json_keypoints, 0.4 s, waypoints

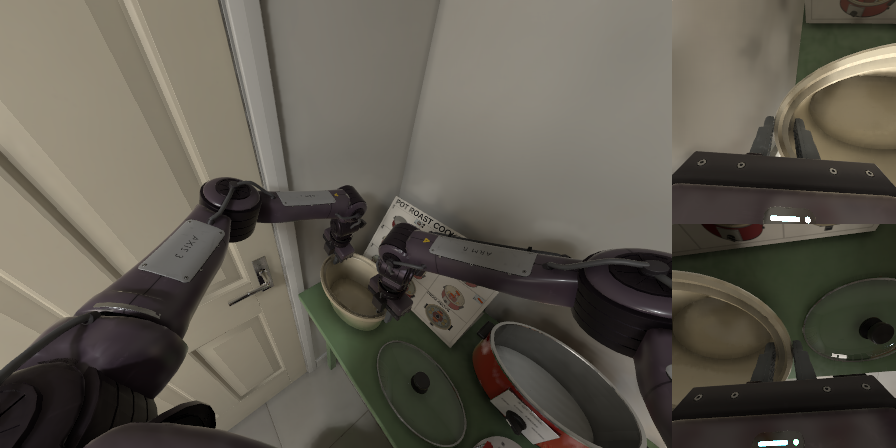R 491 32 115, 0 1 -100, -56 -83 -1, 22. L 632 245 118, 17 24 -96, -53 -80 -29, 26. Base. Head 22 39. Camera 138 34 717, 71 29 -64, 38 -93 0
{"right": {"points": [490.9, 30.8, 234.5, 503.1, 49.1, 114.7, 479.6, 14.0, 114.4]}, "left": {"points": [611.8, 215.7, 232.8, 619.6, 226.5, 111.4, 643.7, 263.1, 124.8]}, "base": [0.0, 0.0, 0.000], "head": [0.387, 0.687]}

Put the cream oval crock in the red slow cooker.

{"right": {"points": [501.3, 5.2, 330.1, 507.1, 18.5, 210.1, 494.8, -6.9, 210.1]}, "left": {"points": [595.2, 202.5, 324.4, 606.5, 223.5, 205.9, 618.0, 247.1, 214.5]}, "base": [-0.1, 0.0, 0.000]}
